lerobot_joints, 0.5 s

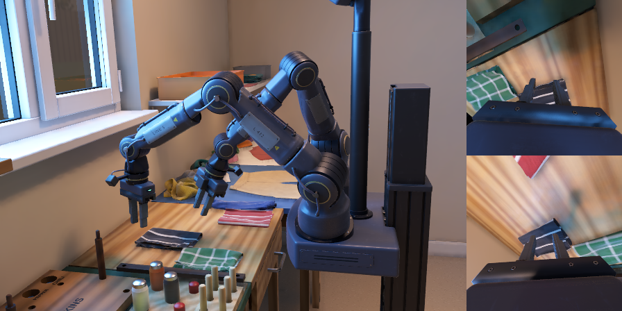R joints -73 57 -47 107 19 23 -31, 455 39 859, 40 0 -92, -74 59 -32, 34. L joints -11 48 -15 72 -11 59 -112, 590 202 871, 4 0 -100, 88 -48 4, 35. Torso joints 466. Base. Camera -9 1355 1353, 25 -94 -23, -97 -25 -4
{"right_j1.pos": -72.7, "right_j2.pos": 57.3, "right_j3.pos": -46.8, "right_j4.pos": 106.5, "right_j5.pos": 19.4, "right_j6.pos": 23.1, "right_j7.pos": -31.4, "right_grip.pos": 31, "left_j1.pos": -11.3, "left_j2.pos": 48.2, "left_j3.pos": -14.8, "left_j4.pos": 72.4, "left_j5.pos": -10.8, "left_j6.pos": 58.7, "left_j7.pos": -112.2, "left_grip.pos": 32, "t1.pos": 466.0, "forward.pos": 0.0, "left.pos": 0.0, "turn_left.pos": 0.0}

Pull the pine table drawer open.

{"right_j1.pos": -71.2, "right_j2.pos": 54.7, "right_j3.pos": -44.6, "right_j4.pos": 114.6, "right_j5.pos": 10.4, "right_j6.pos": 11.7, "right_j7.pos": -43.3, "right_grip.pos": 31, "left_j1.pos": -12.5, "left_j2.pos": 47.5, "left_j3.pos": -18.0, "left_j4.pos": 73.2, "left_j5.pos": -8.0, "left_j6.pos": 59.7, "left_j7.pos": -99.3, "left_grip.pos": 37, "t1.pos": 466.0, "forward.pos": -0.2, "left.pos": 0.0, "turn_left.pos": 0.0}
